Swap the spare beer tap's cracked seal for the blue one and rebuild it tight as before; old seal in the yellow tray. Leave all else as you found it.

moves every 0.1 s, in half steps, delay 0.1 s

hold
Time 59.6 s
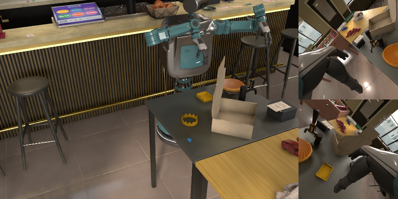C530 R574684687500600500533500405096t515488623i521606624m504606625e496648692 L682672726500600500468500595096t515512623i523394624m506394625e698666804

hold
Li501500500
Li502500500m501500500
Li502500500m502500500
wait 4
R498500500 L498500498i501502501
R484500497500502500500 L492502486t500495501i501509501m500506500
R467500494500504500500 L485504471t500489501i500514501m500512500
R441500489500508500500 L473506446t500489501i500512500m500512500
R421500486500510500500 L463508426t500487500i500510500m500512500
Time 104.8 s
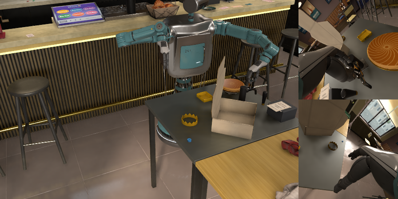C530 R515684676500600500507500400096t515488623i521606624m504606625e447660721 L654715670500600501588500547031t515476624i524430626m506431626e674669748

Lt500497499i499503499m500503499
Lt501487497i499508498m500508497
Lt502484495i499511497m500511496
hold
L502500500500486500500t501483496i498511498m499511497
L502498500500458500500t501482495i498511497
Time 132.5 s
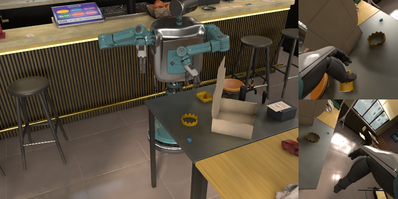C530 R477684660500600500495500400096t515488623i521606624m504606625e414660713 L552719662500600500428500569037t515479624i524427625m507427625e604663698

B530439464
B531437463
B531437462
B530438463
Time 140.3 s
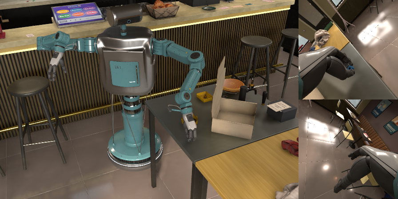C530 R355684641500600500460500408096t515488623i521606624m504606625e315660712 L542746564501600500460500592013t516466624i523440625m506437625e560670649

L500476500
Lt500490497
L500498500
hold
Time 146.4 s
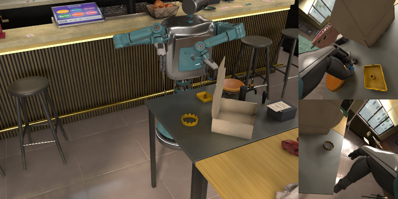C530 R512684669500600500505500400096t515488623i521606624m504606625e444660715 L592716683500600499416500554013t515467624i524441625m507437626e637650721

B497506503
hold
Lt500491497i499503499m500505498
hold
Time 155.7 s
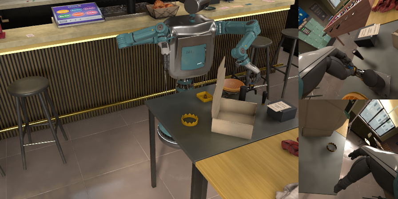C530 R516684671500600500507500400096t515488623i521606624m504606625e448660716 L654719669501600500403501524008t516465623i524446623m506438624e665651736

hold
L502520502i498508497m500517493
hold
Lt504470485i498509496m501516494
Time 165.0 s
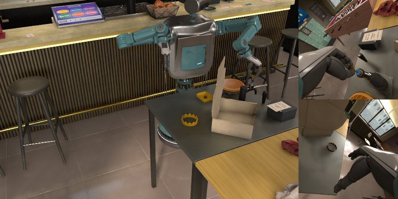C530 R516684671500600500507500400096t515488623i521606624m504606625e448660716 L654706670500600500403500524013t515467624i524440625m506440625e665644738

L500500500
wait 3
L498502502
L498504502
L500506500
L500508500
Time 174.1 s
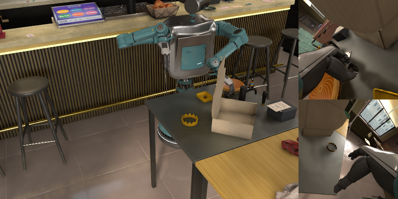C530 R516684671500600500507500400096t515488623i521606624m504606625e448660716 L614737670500600500410500544027t515475624i524433625m505433625e642660724

L504412503500488500500
L509394508500482500500e506438513
L515390517500480500500
L529396530500482500500
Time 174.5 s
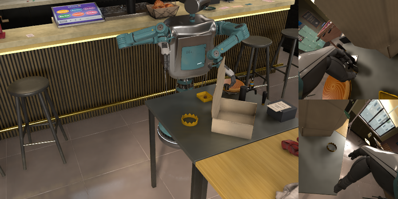C530 R516684671500600500507500400096t515488623i521606624m504606625e448660716 L615720670500600500407500536027t515475624i524433625m505433625e643651726

L547412543502484500500
L569444555502484500500e566456542
L587476556500482500500e568458549
L601494528500482500500e561474544
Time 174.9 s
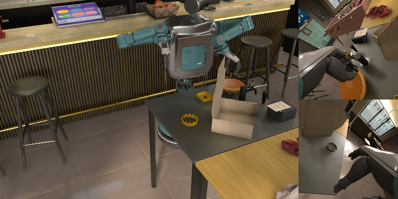C530 R516684671500600500507500400096t515488623i521606624m504606625e448660716 L624702679500600500403500524027t515475624i524433625m505433625e653640733

L606500489502482500500t500480495i499511497e542496526
L600502453502482498500
L585506434500482498500
L561518442500486498500
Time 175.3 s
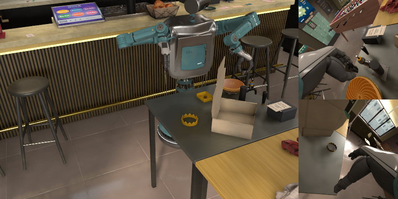C530 R516684671500600500507500400096t515488623i521606624m504606625e448660716 L645702678500600500401500511027t514475624i524434625m505433625e662638738

L539534462500490500500
L518538481
L505532493
L498518498
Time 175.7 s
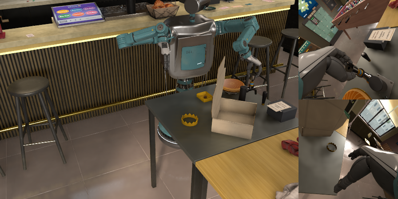C530 R516684671500600500507500400096t515488623i521606624m504606625e448660716 L654707670499600500400499503027t514475624i524434625m505433625e661645735

Li498510497m501509497
hold
hold
hold
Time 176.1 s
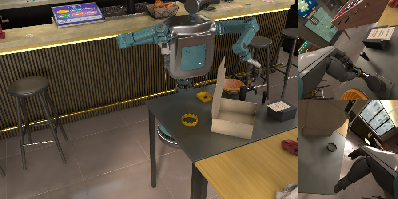C530 R516684671500600500507500400096t515488623i521606624m504606625e448660716 L654710669500600500400500503027t514475624i524434625m506433625e661646734

Lt502481495i498509498
L502500500
L502502498
L502506498500500498500t502482495
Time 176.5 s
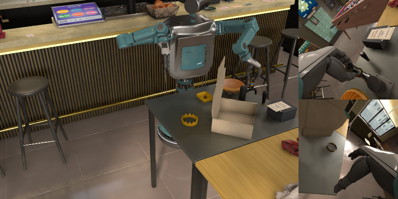C530 R516684671500600500507500400096t515488623i521606624m504606625e448660716 L654710669500600500400500504028t514475624i524434625m507433625e661646734

L500508500t502483495i499509497m499509497
L500510500m499508497
L500510500
L500510500t502481495i499510497m500509497
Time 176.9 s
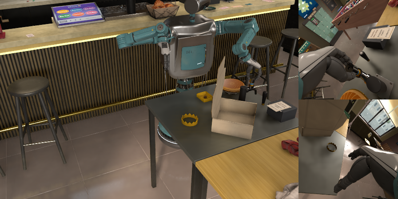C530 R516684671500600500507500400096t515488623i521606624m504606625e448660716 L655711669500600500400500504027t514475624i524434625m506433625e660647734

L500510500t503480494m500510496
L500510500i498510497
L500510500
L500510500m500510497
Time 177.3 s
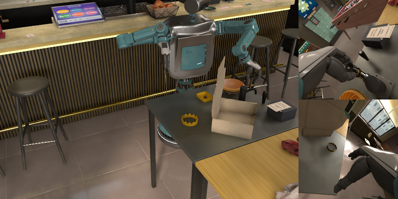C530 R516684671500600500507500400096t515488623i521606624m504606625e448660716 L655714669500600500400500504027t515475624i524434625m506433625e660648734

L500510500e496496499
L500512500e498500500
L500510500e500502500
L500510500
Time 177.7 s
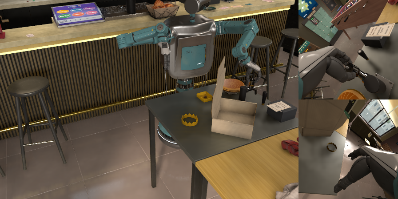C530 R516684671500600500507500400096t515488623i521606624m504606625e448660716 L655716669501600500400500504027t515475624i524434625m506433625e660648733

L500500500
hold
hold
hold
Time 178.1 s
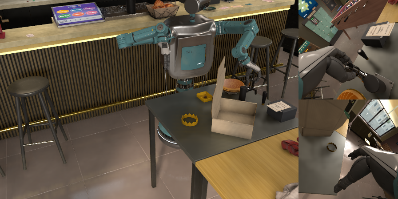C530 R516684671500600500507500400096t515488623i521606624m504606625e448660716 L655716669501600500400501504027t515476624i524434625m506433625e660649733

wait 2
L500500498500530500500
L500500498500562500500
L500500498498590502500
L500500498500606502500e574488562
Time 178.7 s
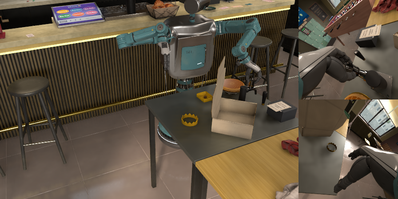C530 R516684671500600500507500400096t515488623i521606624m504606625e448660716 L655716669501600500405501532027t515476624i524434625m506433625e664647736

L500500500500614500500
L500502500500614500500e569504569
L500502500498606500500t500479495
L502502500498598502500
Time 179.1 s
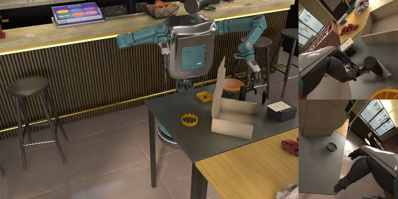C530 R516684671500600500507500400096t515488623i521606624m504606625e448660716 L654716669500600500456500590027t516476624i524435625m506434625e679646750

L502502500500590500500e530514536
L502502498500582500500
L502502498500576500500
L504502499500560502500
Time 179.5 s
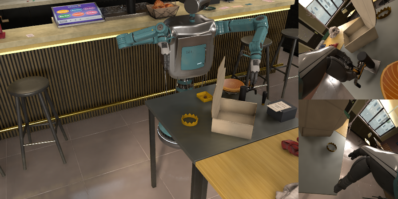C530 R516684671500600500507500400096t515488623i521606624m504606625e448660716 L654716669500600500524500597027t516476624i524434625m506434625e687651758

L504502499498532502500
hold
L502502498500502500500
hold
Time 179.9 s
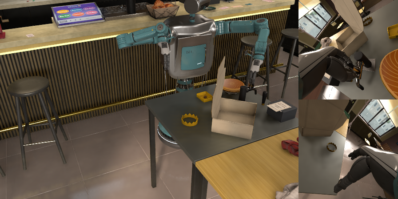C530 R516684671500600500507500400096t515488623i521606624m504606625e448660716 L654716669499600499537501593027t516476624i524434625m506434625e688654758

Lt498479494
Lt498483496i499508498m500507497
L502498498t499494499i500503499m500503499
L502492500500498500500t500501500i500499500m500499500
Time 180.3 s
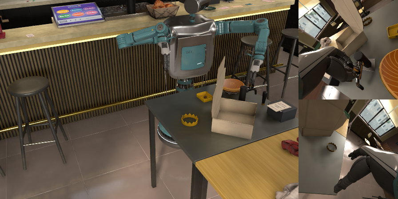C530 R516684671500600500507500400096t515488623i521606624m504606625e448660716 L654716669499600499538501593027t516476624i524434625m506434625e688654758

L502492498t500501500m500499500
L501494496500500500500t500502500i499498500m500498500
L497498493t500502500i500498500m500498500
L496500487502498500500t500504500i500495500m500494500
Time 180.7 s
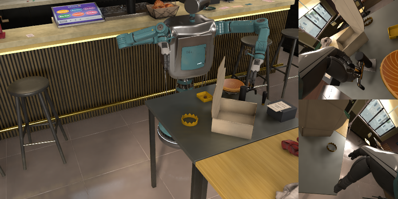C530 R516684671500600500507500400096t515488623i521606624m504606625e448660716 L654715669500600499537501593034t516480625i524432625m506431625e687654758

L508500469502486500500t499509499i500489500m500489500
L521500451500470500500t499510499i500489500m500489500
L518500444498462500500t498505499
L503500448498460500500
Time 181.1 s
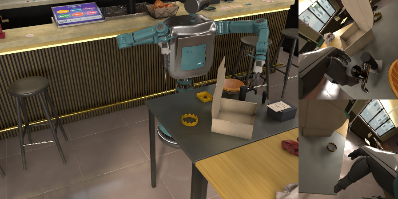C530 R516684671500600500507500400096t515488623i521606624m504606625e448660716 L657715662499600500524500597059t515495624i524421625m506421625e685654754

L484500463500458500500t501495500
L469500480500458500500t504494500i500499500
L464500506500458500500t508494501
L467500527500458502500t513498501
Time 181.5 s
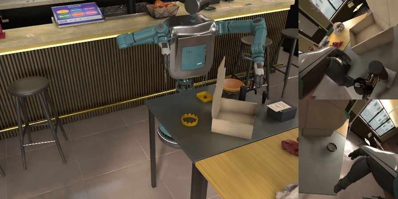C530 R517684671500600500507500400096t515488623i521606624m504606625e448660716 L654715656500600500492500600048t508482623i524419625m506419625e678649747

L490502545500456500500t512506501
L517506552500456500500t507510501e509478520
L539506542500458500500t502510501e511482520
L554504526500458500500t497509501e512500512
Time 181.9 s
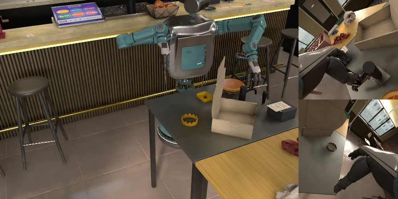C530 R516684671500600500506500400096t515488623i521606624m504606625e448660716 L654715664499600499466501594052t524485624i524419625m506419625e678645749

Re500500502 L558504502502458498500t493505501e508518501
L554504483502458498500t492499500
L534504468500460498500t491491501
L511502459498460500500t497485500
